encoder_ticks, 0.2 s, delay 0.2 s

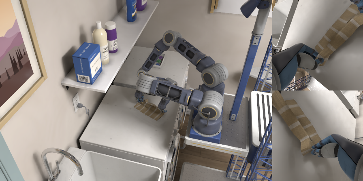R joints 36 69 29 95 -28 24 -70, 666 -222 44, -12 -33 -94, 27 90 -35, 0, tips 13 38 105, 19 48 107, 4 51 104, -11 43 102. L joints -4 83 57 114 82 -73 4, 493 -151 53, -13 -33 -94, -40 -85 35, 0, tips 16 -39 102, 17 -48 106, 2 -43 107, -11 -39 102. Torso joints 731. Camera 259 1223 1377, 23 -73 -64, -96 -29 -1
2456,2838,2383,3132,1726,2322,1251,0,13,38,105,19,48,107,4,51,104,-11,43,102,1999,2992,2695,3347,2984,1212,2097,0,16,-39,102,17,-48,106,2,-43,107,-11,-39,102,731

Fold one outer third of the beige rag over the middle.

2435,2830,2366,3128,1727,2322,1272,0,20,79,76,14,16,90,3,44,100,-11,43,102,2014,2990,2694,3358,2972,1227,2088,0,19,-70,79,16,-22,92,5,-26,97,-11,-39,102,731
